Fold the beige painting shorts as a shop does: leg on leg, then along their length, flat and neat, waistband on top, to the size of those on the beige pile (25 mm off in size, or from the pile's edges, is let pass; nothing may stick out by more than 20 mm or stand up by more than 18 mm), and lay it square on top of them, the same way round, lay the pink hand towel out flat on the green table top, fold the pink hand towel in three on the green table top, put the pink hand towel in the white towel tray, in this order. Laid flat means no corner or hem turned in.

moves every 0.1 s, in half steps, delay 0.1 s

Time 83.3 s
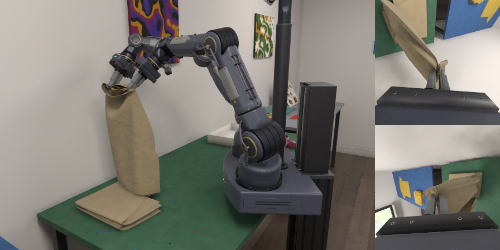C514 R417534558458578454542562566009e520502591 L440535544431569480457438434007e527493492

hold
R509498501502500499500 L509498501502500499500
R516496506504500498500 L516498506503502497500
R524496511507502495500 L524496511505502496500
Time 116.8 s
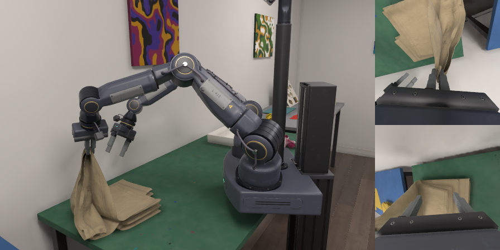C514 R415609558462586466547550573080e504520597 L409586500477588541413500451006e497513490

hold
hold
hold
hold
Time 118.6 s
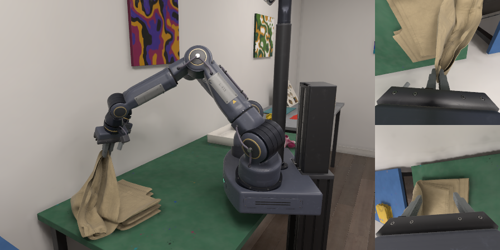C514 R413600555466590474549541577080e504517589 L420595515465588531422491438006e510508505

R494488492506502499500 L523528529496490506500
R494490492506500499500 L523530529495490504500
R494492492506500499500 L522530525495490504500
R496492491506500498500 L522532525496490506500
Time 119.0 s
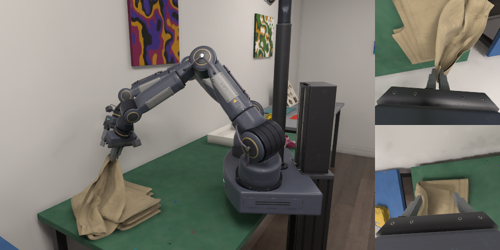C514 R412598554467592478550536579080e503517585 L424602522459588526427485433006e515508512

R496492491506502498500 L523534527496490506500
R496494491506502499500 L522534525494490507500
R497494493506500499500 L520534526494490507500
R498494494504500498500 L519532524493490505500
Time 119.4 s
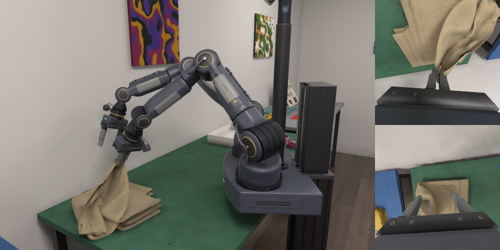C514 R410597552468593483551532580080e501518581 L429609527453586519433480428006e519512520

R497494493504500498500 L521534524493490505500
R499496492504500498500 L521536524492488506500
R499494494 L520536522492488506500
R500494496502500499500 L518534523494488507500
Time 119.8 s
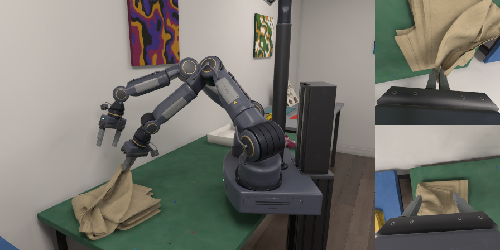C514 R409596551470594486551529581080e500519579 L433617533449585510440473424006e525519530

R500496496504500498500 L517532519494490507500
R499498494 L515528515493492505500
R500498496502500499500 L512522512495492504500
R501498497502500499500 L508514508
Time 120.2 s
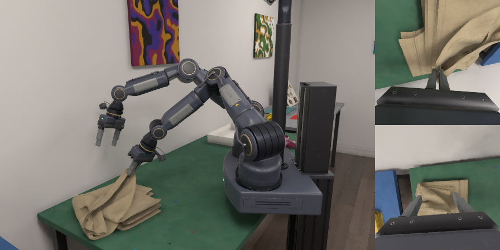C514 R409596550471595487552527581080e500519577 L436624537445584503447468422006e532529541

hold
L503500501
hold
hold
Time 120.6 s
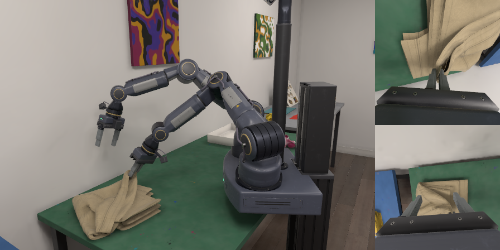C514 R409596550471595488552526581080e499520576 L437627539444583500449466421006e533532543

hold
L501498497500498500500
hold
R503496497
hold
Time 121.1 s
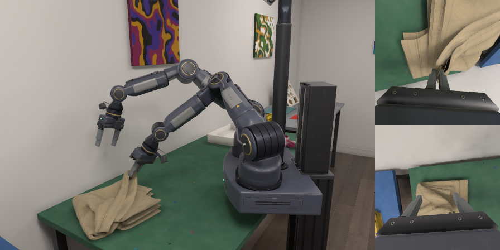C514 R409596550471595488552526581080e499520576 L437627539444583500450466420006e534533544

hold
hold
Le489488489
Le478476479
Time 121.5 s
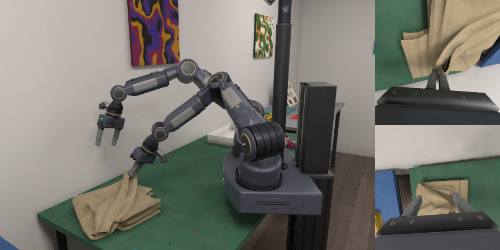C514 R409596549471595488552526581080e499520576 L437627539444583499450466420006e534533544

Le476472475
Le477476477
L504500498e478480479
Le481482480
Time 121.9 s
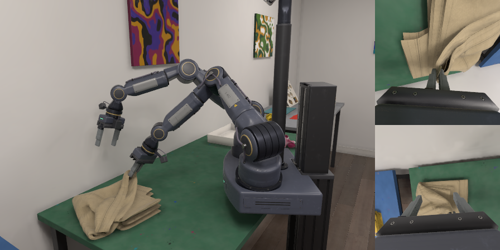C514 R409596549471595488552526581080e499520576 L437627539444583500450466420006e530527539

Le482486484
L503506503498500501500
L506518508496500502500
L509526511496500502500
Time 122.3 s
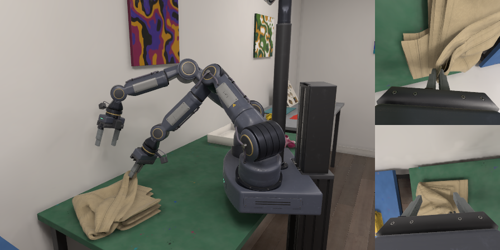C514 R409596549471595488552526581080e499519576 L437628539444583499450465421006e527525536

L508526509497500503500
L508526508497500503500
L508528509495502504500
L507526512
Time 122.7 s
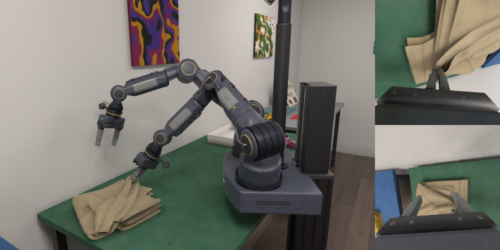C514 R409596549471595488552526581080e499520576 L438634542442582497451462422006e529531541

L507526512496500502504
L505518507
L504506500498500501513
hold
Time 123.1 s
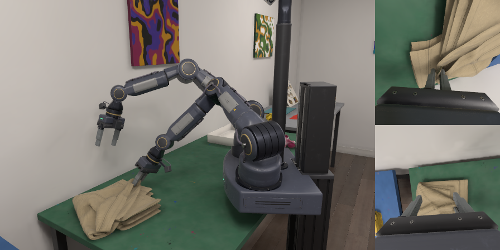C514 R409596549471595488552526581080e499520576 L439639544441581495451459423010e531538545

L502496499500500500509
hold
L502496499
L510488498
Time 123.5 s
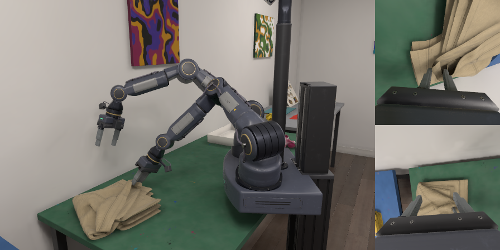C514 R409596549471595488552526581080e499520576 L439639544441581495451459423028e532539546

L519476498
L526466500e531482502
L526464500e537486504
L526468500e539490505
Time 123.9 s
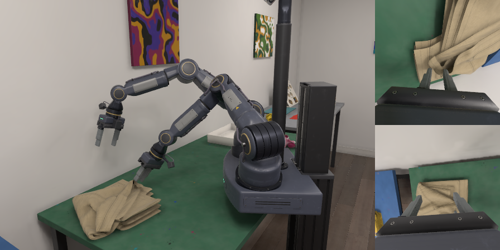C514 R409596549471595488552526581080e499520576 L442634544441581495451459423028e536535546

L526468500500500500504e539492505
L520466485497506499500e517470488
L512462462495512493509e485442465
L508464447492516492500
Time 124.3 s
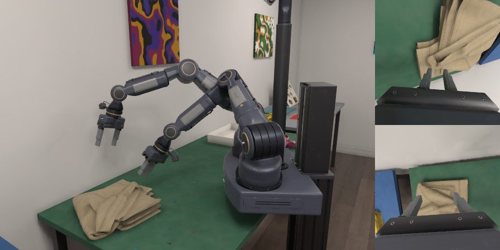C514 R409596550471595488552526581080e499520576 L448626542442581496448459425028e543531545

L506462443492518492513
L508462447492520491500
L509462444492520491505
L509464444491518493500
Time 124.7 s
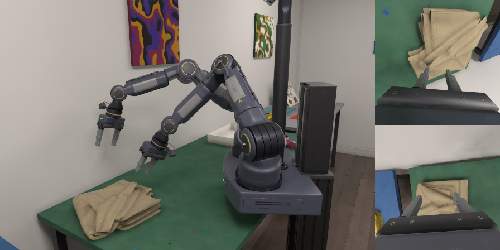C514 R409596549471595488552526581080e499520576 L449618531447585499435459436046e537516533

L507462445491518493504
L508462447492518491500
L508462447492518491500
L502476445489520496500e490474461
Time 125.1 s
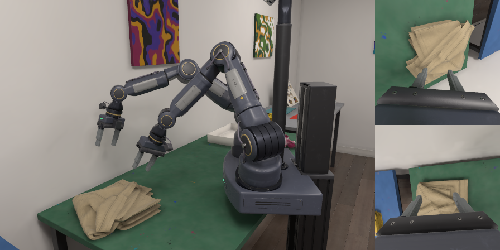C514 R409596549471595488552526581080e499520576 L450610519452588500424459449050e535505521

L495494443489522500503e475482461
R502500499 L491506443490522502500e461482449
L491508443490522502500e460484443
L491506443491524504500e463486440
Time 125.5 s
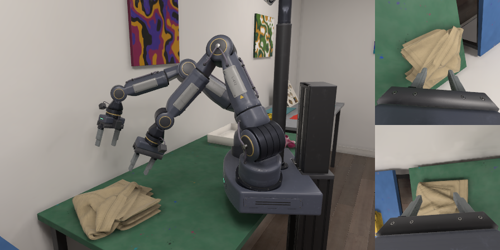C514 R409596549471595488552526581080e499520576 L449609507453588501417456465053e530499510

L493506442491524504504
L491506443488524503500
L491506443488524503500
L491506443490524502500
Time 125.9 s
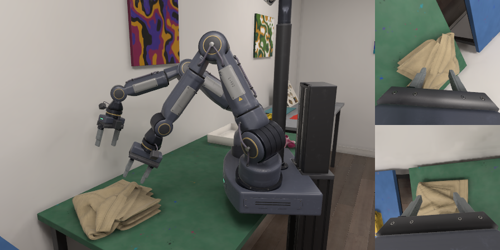C514 R409596549471595488552526581080e499520576 L447611494451587503413452485057e522496496

L491504443490524502503
L491504443488524503500
L493506444490524502500
L496504460493516503500
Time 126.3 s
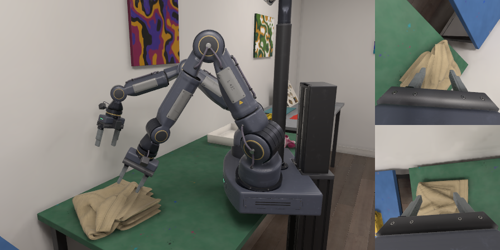C514 R409596549471595488552526581080e499520576 L445613482451587505413451505060e517496479

L499500483
L502498499500502500500
hold
hold
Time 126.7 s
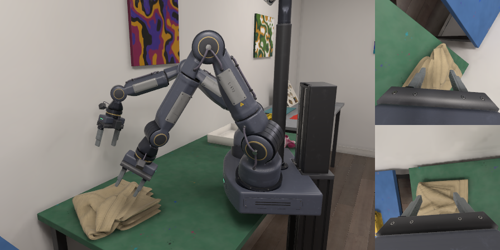C514 R409596549471595488552526581080e499520576 L444613478450587506414450510060e515496472

hold
L503500501
hold
L505502502
L508504503501500497500
L511506504502502495500
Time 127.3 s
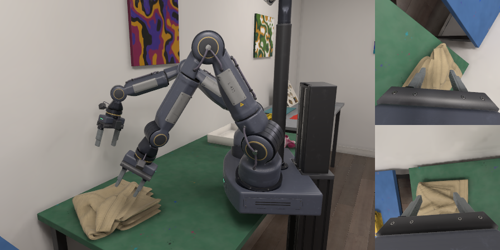C514 R409596549471595488552526581080e499520576 L444613478450587506414450510060e515496471

L511508506502502495500
L512510508505502496500e492504501
L515512511505502496500e492506501
L515512511507504495500e491506499
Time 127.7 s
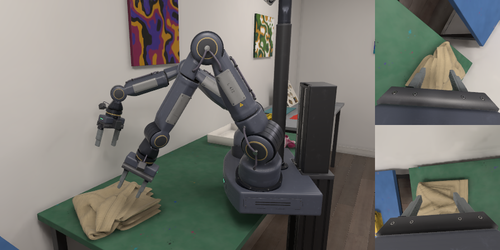C514 R409596549471595488552526581080e499520576 L446615479454588508412453510060e514497471

L514512513507504495500e490506498
L512510517507504497500e490506498
L512510519510504498500e488506498
L511508519510506498500e488506498
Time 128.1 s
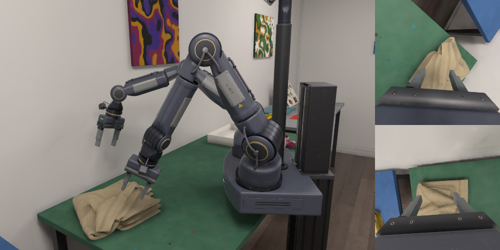C514 R409596549471595488552526581080e499520576 L449618482457589514411455510060e513498470

L507506521511506500500e488508497
L504506520510504502500e488508497
L501504517511502504500e488510497
L496502517509502507500e488510497
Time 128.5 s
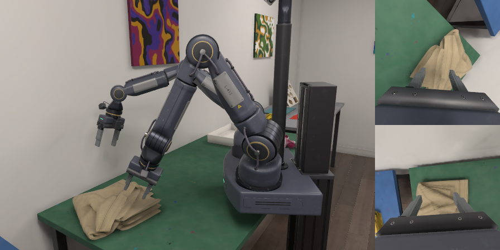C514 R409596549471595488552526581080e499520576 L450620487458588522411455510060e511499469

L493502514508502509500e487510495
L491500510507502512500e487510495
L486498504506500513500e489508494
L484498498501496513500e489508494
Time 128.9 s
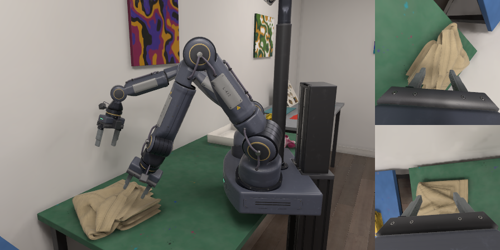C514 R409596549471595488552526581080e499520576 L448621489454584528414450508060e509500468

L482498494499496513500e490508491
L484498487497494514500e491508493
L484498483497494512500e491508493
L487500480494494511500e489508494
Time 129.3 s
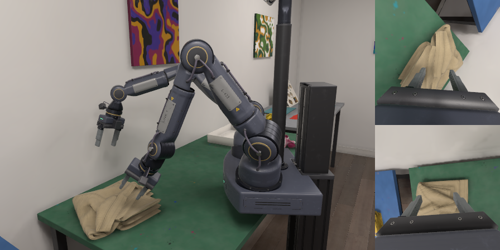C514 R409596549471595488552526581080e499520576 L445621489445579527419442506060e507502467

L488502477491492510500e489508494
L491502473491492508500e491508495
L493502475490492507500e494506496
L495502474490492507500e494506496
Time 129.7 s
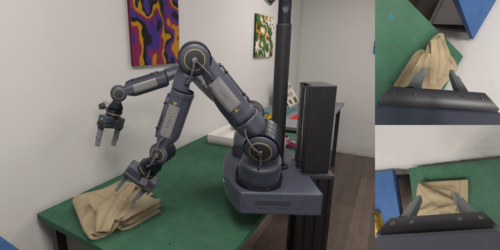C514 R409596549471595488552526581080e499520576 L441621483437575519424435505060e505503465

L498502475491492504500e492506497
L499502477491494504500e493504499
L500504480492494501500e495506498
L502504484494496501500e495506498
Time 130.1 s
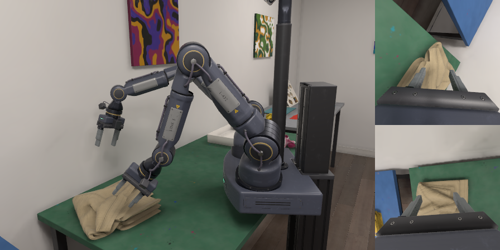C514 R409596549471595488552526581080e499520576 L440622478434574510426433505060e504504465

L502500488494498501500e496502500
L503500492496498502500e496502502
L503500497e498504501
Le498502501
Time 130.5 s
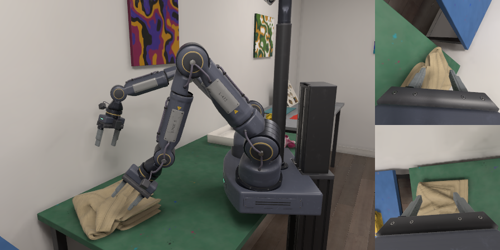C514 R409596549471595488552526581080e499520576 L440623475433574506426433506060e504505464

hold
hold
hold
L500506500500500500497
